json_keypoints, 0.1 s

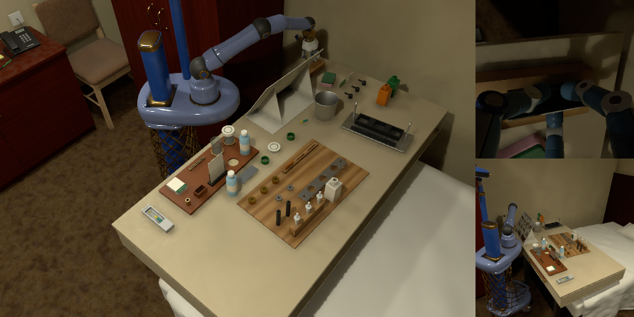R 598 408 934, 15 22 -96, 90 37 22, 13, tips 0 -13 146, 13 8 146, -13 7 146. Base. Camera 484 -1623 2332, -11 66 -74, 99 11 -5
{"arm": {"points": [580.6, 381.8, 1049.8, 583.2, 401.8, 930.3, 613.0, 414.1, 937.6], "thumb": [0.0, -13.3, 146.5], "index": [13.1, 7.9, 146.4], "middle": [-13.1, 7.4, 146.3]}, "base": [0.0, 0.0, 0.000]}

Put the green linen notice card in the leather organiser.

{"arm": {"points": [580.6, 381.8, 1049.8, 587.1, 403.5, 931.3, 609.1, 412.5, 936.7], "thumb": [0.0, -8.3, 146.5], "index": [10.0, 5.4, 146.4], "middle": [-9.8, 5.8, 146.3]}}
